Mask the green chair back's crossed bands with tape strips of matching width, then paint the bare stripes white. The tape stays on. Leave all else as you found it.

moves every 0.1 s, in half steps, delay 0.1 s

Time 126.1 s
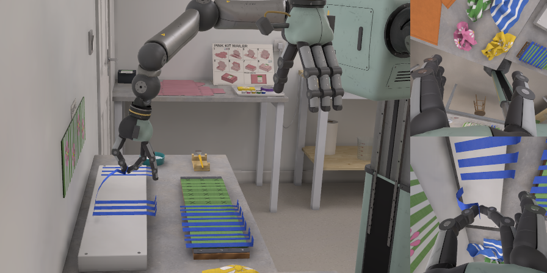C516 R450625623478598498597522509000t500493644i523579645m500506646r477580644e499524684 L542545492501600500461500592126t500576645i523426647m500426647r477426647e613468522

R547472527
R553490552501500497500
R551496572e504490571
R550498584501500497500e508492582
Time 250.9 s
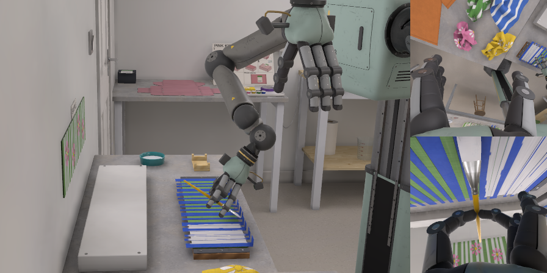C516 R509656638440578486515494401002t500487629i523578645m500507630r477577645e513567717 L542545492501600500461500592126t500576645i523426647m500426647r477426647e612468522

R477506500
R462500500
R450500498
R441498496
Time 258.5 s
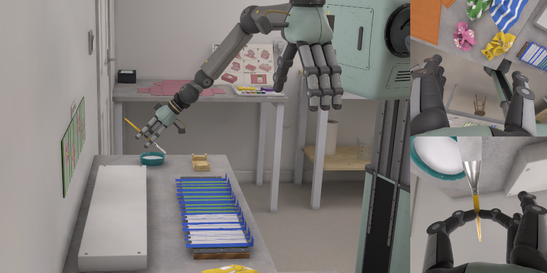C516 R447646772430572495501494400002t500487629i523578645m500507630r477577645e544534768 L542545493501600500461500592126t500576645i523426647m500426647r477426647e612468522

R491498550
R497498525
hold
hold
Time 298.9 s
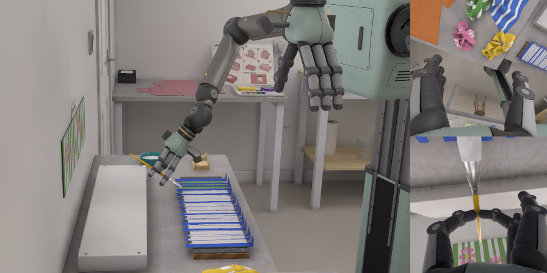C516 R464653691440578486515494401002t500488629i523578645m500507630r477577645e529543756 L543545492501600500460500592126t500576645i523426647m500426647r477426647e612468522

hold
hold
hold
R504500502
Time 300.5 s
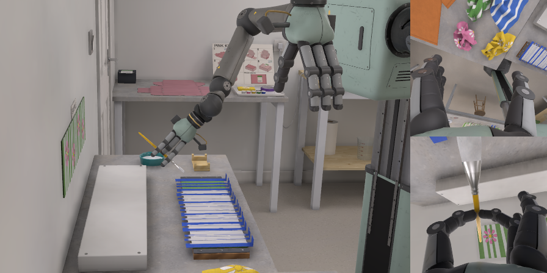C516 R466644714430572496501494400002t500488629i523578645m500507630r477577645e542535766 L542545492501600500460500592126t500576645i523426647m500426647r477426647e612468522

R471500605
R471500605
R469500606
R471502605
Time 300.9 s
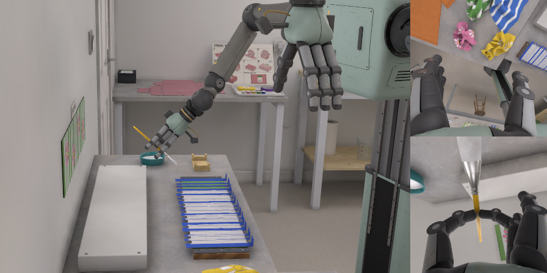C516 R459644737430572495501494400002t500488629i523578645m500507630r477577645e547531769 L542545493501600500461500592126t500576645i523426647m500426647r477426647e612468522

R469502606
R470502603
R470502603
R471502602
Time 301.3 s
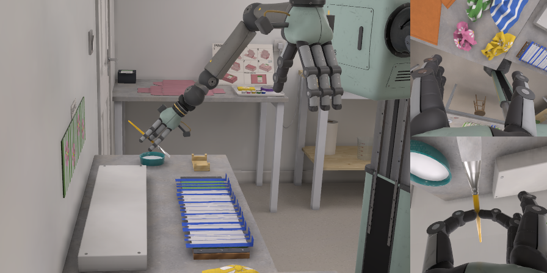C516 R451645760430572495501494400002t500488629i523578645m500507630r477577645e547532769 L542545493501600500460500592126t500576645i523426647m500426647r477426647e612468522

R473500601
R478498579
R486498553t500508496m500484488
R495498526
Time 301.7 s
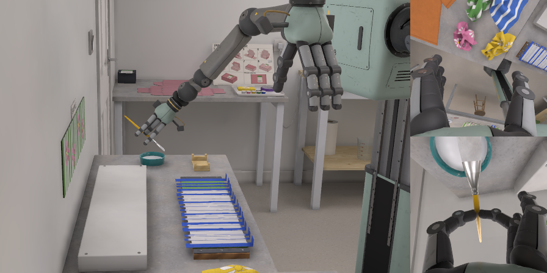C516 R445646781430572495501494400002t500488629i523578645m500507630r477577645e543536767 L542545493501600500461500592126t500576645i523426647m500426647r477426647e612468522

hold
R502496499
hold
hold
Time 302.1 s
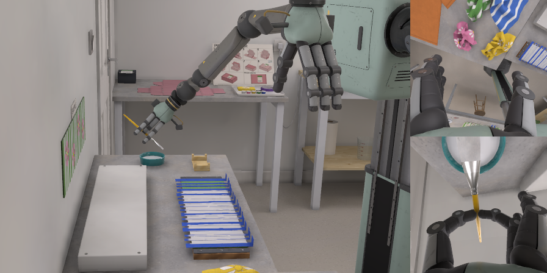C516 R444646784430572495500494400002t500487629i523578645m500507630r477577645e542538766 L542545493501600500460500592126t500576645i523426647m500426647r477426647e612468522

hold
hold
hold
hold
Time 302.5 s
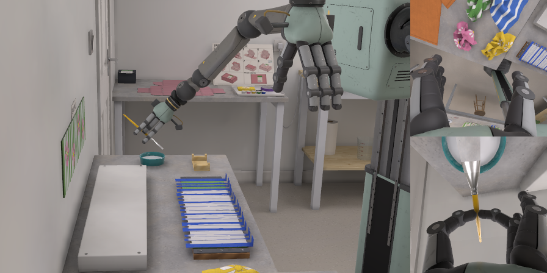C516 R444646784430572495500494400002t500487629i523578645m500507630r477577645e542538766 L542545493501600500460500592126t500576645i523426647m500426647r477426647e612468522

hold
R483500503
R463508509
R458526507
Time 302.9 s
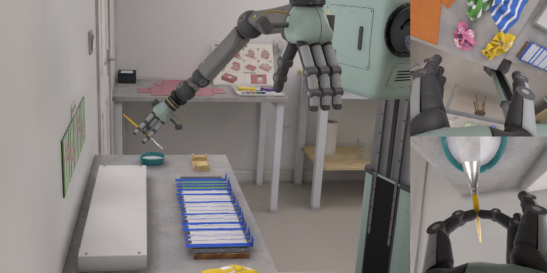C516 R442646785430571496500494400002t500487629i523578645m500507630r477577645e541539765 L542545493501600500461500592126t500576645i523426647m500426647r477426647e612468522

R465542508
R483546503
R497540499
R504520500
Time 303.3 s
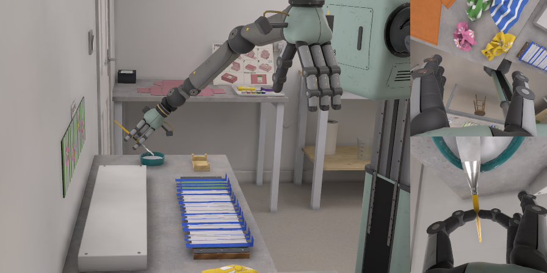C516 R435654786430572495501494400002t500487629i523578645m500507630r477577645e534552757 L542545493501600500461500592126t500576645i523426647m500426647r477426647e612468522

R504504500
hold
R502496499t500509495m500486489
R502484499
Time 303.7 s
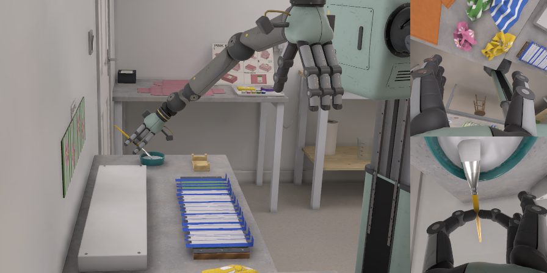C516 R435657786430571495500494400002t500487629i523578645m500507630r477577645e534556755 L542545493501600500460500592126t500576645i523426647m500426647r477426647e612468522

R502472499
R503466501
R504468500
R503472498
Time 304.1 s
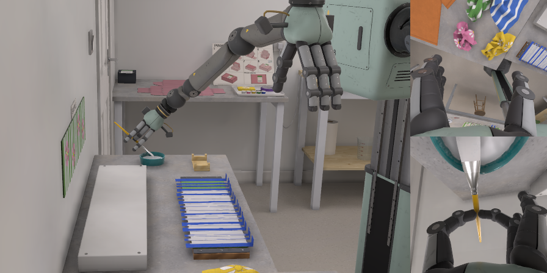C516 R435653786430571496500494400002t500487629i523578645m500507630r477577645e535551757 L542545493501600500461500592126t500576645i523426647m500426647r477426647e612468522

R503480498
R502486499
R502486496
R507482484
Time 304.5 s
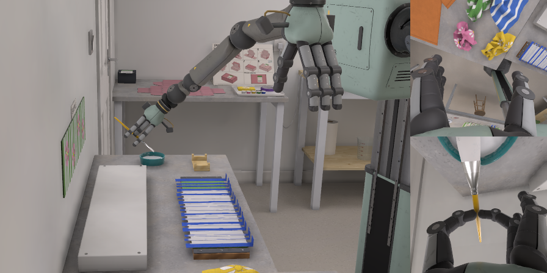C516 R435649786430571496500494400002t500487629i523578645m500507630r477577645e536547760 L542545493501600500460500592126t500576645i523426647m500426647r477426647e612468522

R513476468
R529476444500498500500
R545480425501496497500
R557488420500494496500
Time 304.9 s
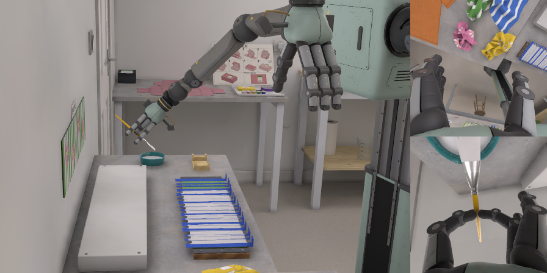C516 R438646780430572495501494400002t500487629i523578645m500507630r477577645e540539764 L542545493501600500461500592126t500576645i523426647m500426647r477426647e612468522

R563496419500494496500
R565498418501494497500
R566498417500494496500
R566498420498494497500
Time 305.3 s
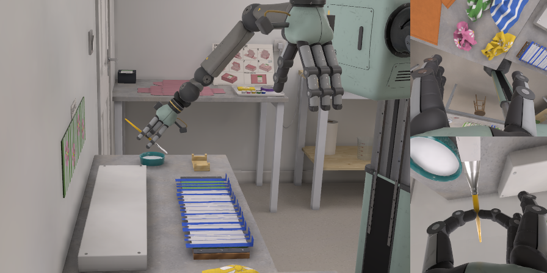C516 R451644762433574493504495400002t500487629i523578645m500507630r477577645e547531769 L542545493501600500460500592126t500576645i523426647m500426647r477426647e612468522

R564498421499494498500
R567500419501494497500
R564500421500494496500
R564498421500494496500
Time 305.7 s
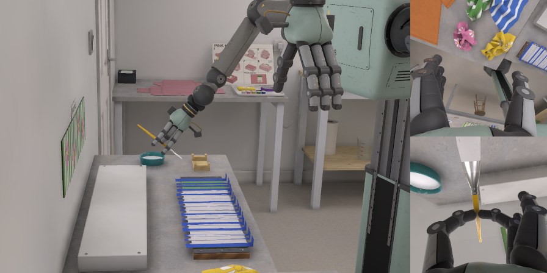C516 R465645744435575490508495400002t500487629i523578645m500507630r477577645e551527771 L542545493501600500461500592126t500576645i523426647m500426647r477426647e612468522

R566498420500494496500
R566500420500494496500
R566502420
R566506424501496497500
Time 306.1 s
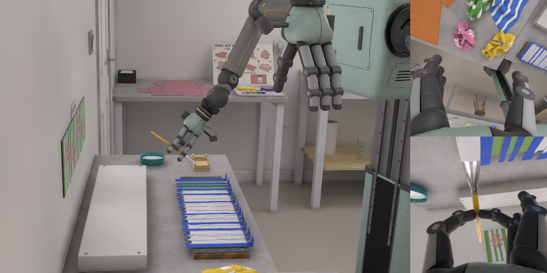C516 R478645727438577488512494401002t500487629i523578645m500507630r477577645e552526772 L542545493501600500460500592126t500576645i523426647m500426647r477426647e612468522

R566510429499496498500
R564518440499496498500
R562524448
R550522460500500500500
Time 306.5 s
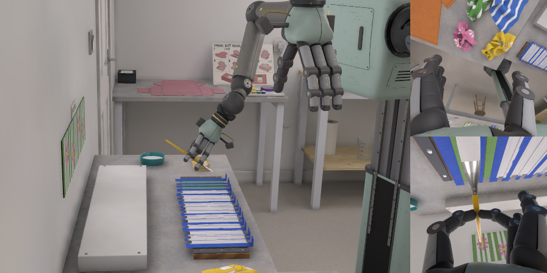C516 R492647712440578486515494401002t500487629i523578645m500507630r477577645e549531770 L542545492501600500461500592126t500576645i523426647m500426647r477426647e612468522

R535516474
R519508486
hold
Rt500509494m500486490
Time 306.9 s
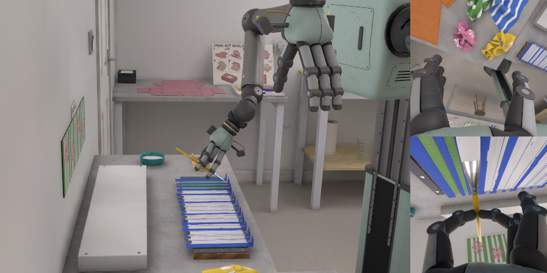C516 R501651705440579486515494401002t500487629i523578645m500507630r477577645e546537768 L542545492501600500461500592126t500576645i523426647m500426647r477426647e612468522

hold
hold
hold
hold
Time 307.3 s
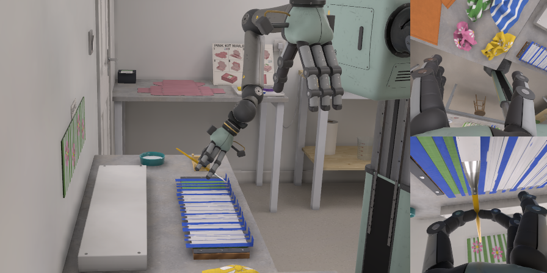C516 R501651705440579486515494401002t500487629i523578645m500507630r477577645e546537768 L542545492501600500461500592126t500576645i523426647m500426647r477426647e612468522

R512508500
R521518499
R516526499
R502530499
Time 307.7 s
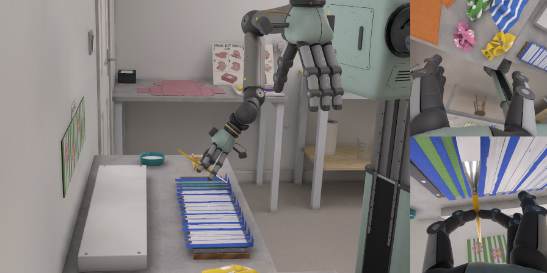C516 R503653705440579486515494401002t500487629i523578645m500507630r477577645e546538768 L542545492501600500460500592126t500576645i523426647m500426647r477426647e612468522

R487520498
R476504499
R462498495
R449498494
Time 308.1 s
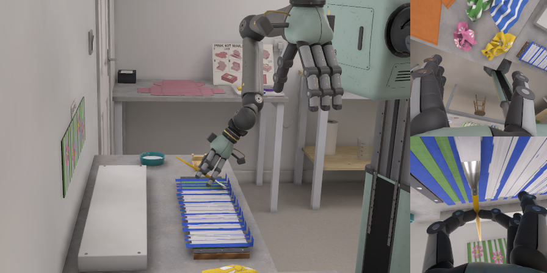C516 R500658705440579486515494401002t500487629i523578645m500507630r477577645e544542766 L542545492501600500460500592126t500576645i523426647m500426647r477426647e612468522

R442498493
R437498494
R437498494
R436496492
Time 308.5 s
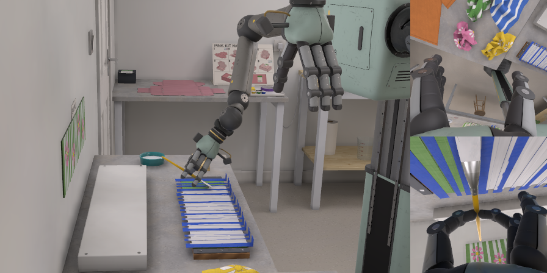C516 R487658703440579486515494401002t500487629i523578645m500507630r477577645e541542765 L542545492501600500461500592126t500576645i523426647m500426647r477426647e612468522

R436496492
R439498493
R436498495
R437498494
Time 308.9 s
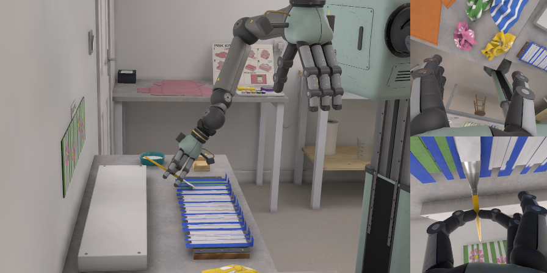C516 R473658702440578486515494401002t500487629i523578645m500507630r477577645e538544762 L542545492501600500461500592126t500576645i523426647m500426647r477426647e612468522

R452496494
R471494495
R493478500
R517464504
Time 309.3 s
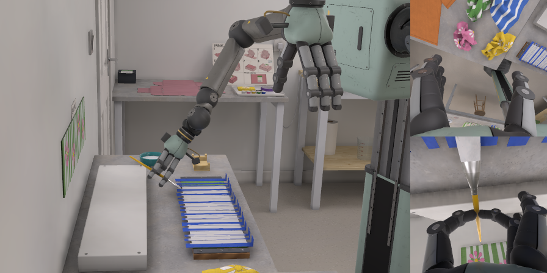C516 R462657700440579486515494401002t500487629i523578645m500507630r477577645e535546759 L542545492501600500461500592126t500576645i523426647m500426647r477426647e612468522

R553468514m500487491
R587484524
R601496527
R603502526
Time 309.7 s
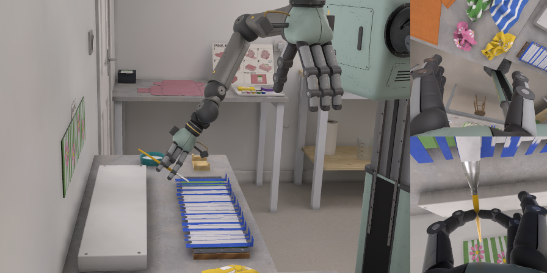C516 R472652703440579486515494401002t500487629i523578645m500507630r477577645e540540764 L542545492501600500461500592126t500576645i523426647m500426647r477426647e612468522

R604502528
R598502526
R582506522
R560512517
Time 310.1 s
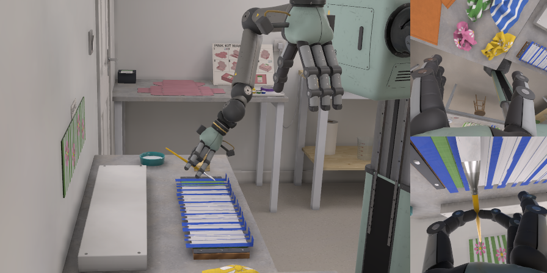C516 R494652709440579486515494401002t500487629i523578645m500507630r477577645e547535769 L542545492501600500460500592126t500576645i523426647m500426647r477426647e612468522

R533522508
R508528502
R487520498
R475504497
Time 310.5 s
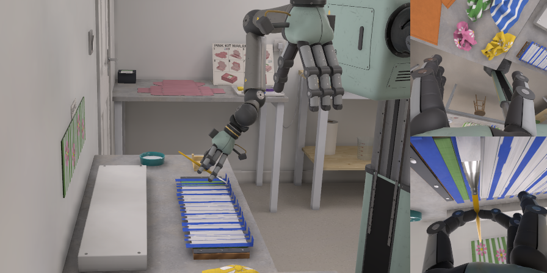C516 R502657712440579486515494401002t500487629i523578645m500507630r477577645e547538769 L542545492501600500460500592126t500576645i523426647m500426647r477426647e612468522

R462498495
R450498495
R442498493
R437498494
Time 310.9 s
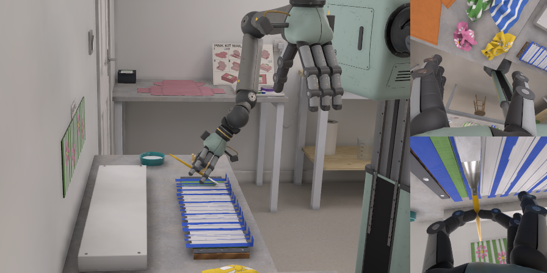C516 R494658711440579486515494401002t500487629i523578645m500507630r477577645e545539768 L542545492501600500461500592126t500576645i523426647m500426647r477426647e612468522

R435498493e478504488
R436498492
R435496493
R440498495
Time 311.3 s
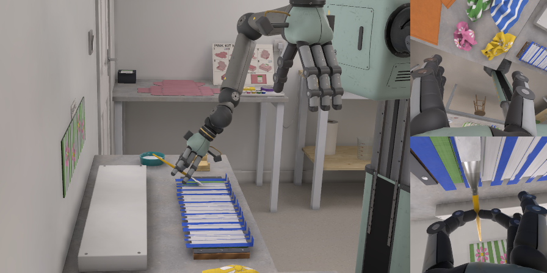C516 R479658709439578486515494401002t500487629i523578645m500507630r477577645e541540765 L542545492501600500461500592126t500576645i523426647m500426647r477426647e612468522

R437496494
R437496494
R452498494
R472494496
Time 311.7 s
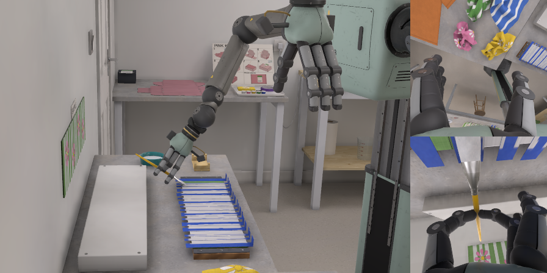C516 R465658708440579486515494401002t500487629i523578645m500507630r477577645e537543762 L542545492501600500460500592126t500576645i523426647m500426647r477426647e612468522

R492478498
R507464500
R510472501
hold
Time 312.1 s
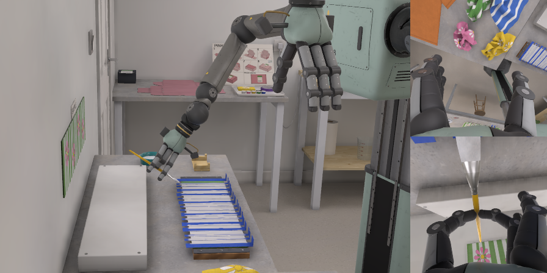C516 R462654707440579486515494401002t500487629i523578645m500507630r477577645e537541762 L542545492501600500461500592126t500576645i523426647m500426647r477426647e612468522

hold
hold
hold
hold
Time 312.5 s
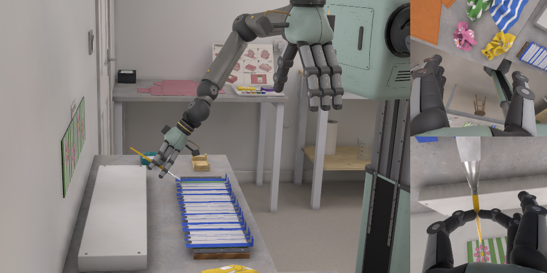C516 R462653708440579486515494401002t500487629i523578645m500507630r477577645e538541763 L542545492501600500460500592126t500576645i523426647m500426647r477426647e612468522

R515484505500506504500
R525470513501512509500
R533456527498518513500
R533452543498522515500
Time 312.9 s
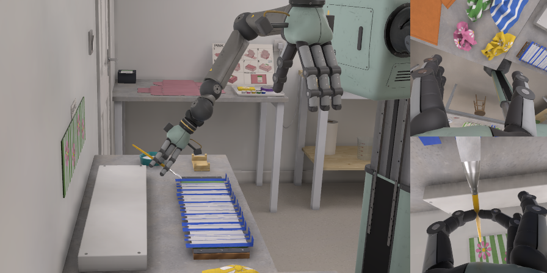C516 R464650709437577489511494401002t500487629i523578645m500507630r477577645e540539764 L542545492501600500461500592126t500576645i523426647m500426647r477426647e612468522

R511468568500516512500t500510493m500487492
R482488589
R466500601
R465504599
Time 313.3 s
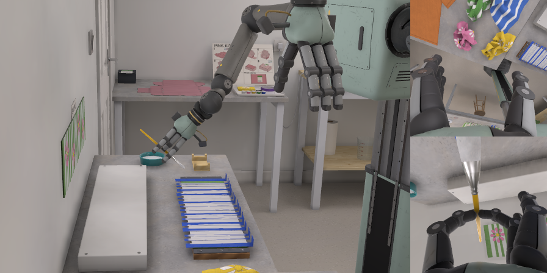C516 R466643723430571496500494400002t500487629i523578645m500507631r477577645e546533769 L543545492501600500460500592126t500576645i523426647m500426647r477426647e612468522

R468504597
R468502600
R468500597
R468500600
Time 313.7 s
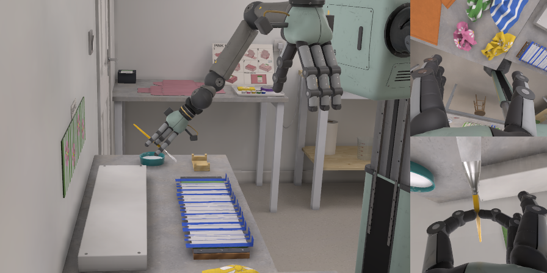C516 R458644745430572496500494400002t500488629i523578645m500507631r477577645e548530770 L542545493501600500461500592126t500576645i523426647m500426647r477426647e612468522

R466502598
R466504598
R468502597
R471500593
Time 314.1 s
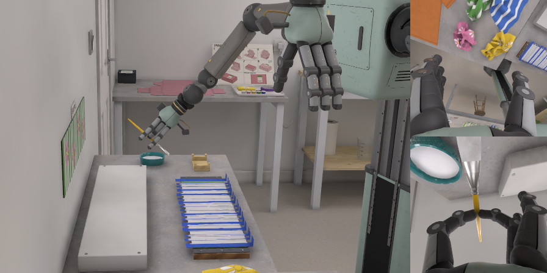C516 R450645767430572495501494400002t500488629i523578645m500507631r477577645e547532769 L542545493501600500460500592126t500576645i523426647m500426647r477426647e612468522

R479500572
R486500546
R492496526
hold
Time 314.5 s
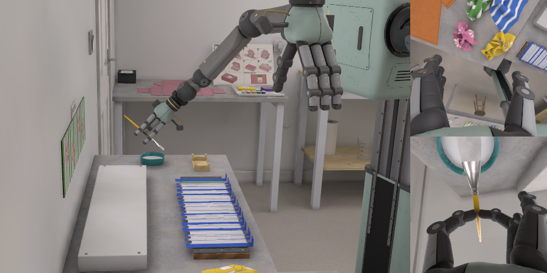C516 R444646783430572495501494400002t500488629i523578645m500507631r477577645e544537767 L542545493501600500461500592126t500576645i523426647m500426647r477426647e612468522

hold
hold
hold
R483502503
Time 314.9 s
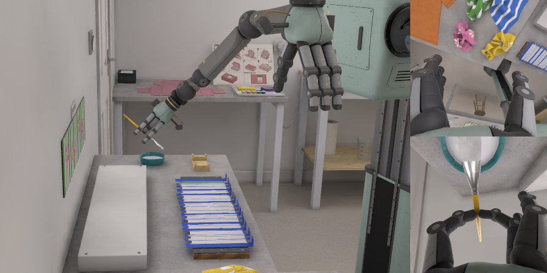C516 R444646784430572496500494400002t500488629i523578645m500507631r477577645e543538767 L542545493501600500460500592126t500576645i523426647m500426647r477426647e612468522

R463508509
R458526507e458554462
R466542507
R478546502
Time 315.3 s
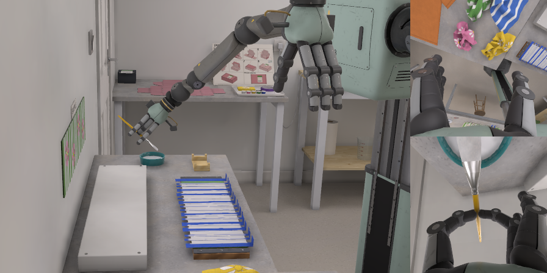C516 R438649786430572496500494400002t500488629i523578645m500507631r477577645e539545762 L542545493501600500461500592126t500576645i523426647m500426647r477426647e612468522

R496542500
R504522500
hold
hold
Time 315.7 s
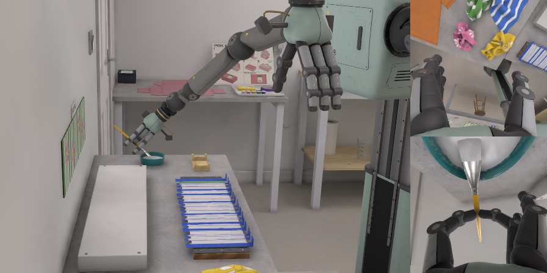C516 R435658786430572495501494400002t500488629i523578645m500507631r477577645e534556755 L542545493501600500461500592126t500576645i523426647m500426647r477426647e612468522

R502494499
R502484499
R502472499
R502466499
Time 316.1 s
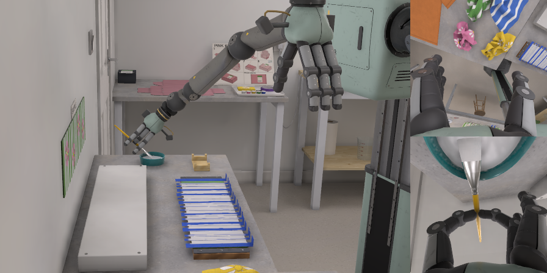C516 R435656786430571496500494400002t500488629i523578645m500507631r477577645e535555756 L542545493501600500460500592126t500576645i523426647m500426647r477426647e612468522

R503468498
R503474498
R504480500
R502484499500498500500
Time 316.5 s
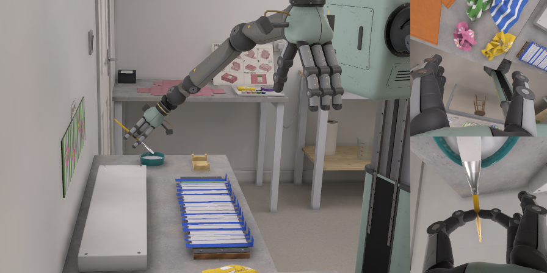C516 R435651786430572496500494400002t500488629i523578645m500507631r477577645e536548760 L542545493501600500461500592126t500576645i523426647m500426647r477426647e612468522

R502486496
R508482486
R515478467
R532476445500498500500
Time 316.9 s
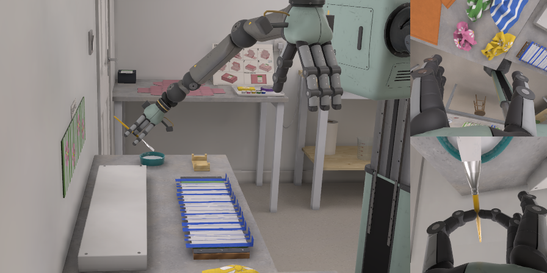C516 R435648785430572495501494400002t500488629i523578645m500507631r477577645e537545762 L542545493501600500460500592126t500576645i523426647m500426647r477426647e612468522

R551480431501496497500
R563486426500494496500
R572494425500494496500
R574500426500494496500
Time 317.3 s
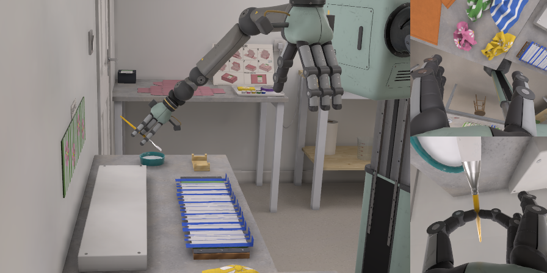C516 R445644771432573494503495400002t500488629i523578645m500507631r477577645e544534768 L542545493501600500461500592126t500576645i523426647m500426647r477426647e612468522

R573500424500494496500
R574500426500492496500
R573498427498492497500
R574498426500494496500
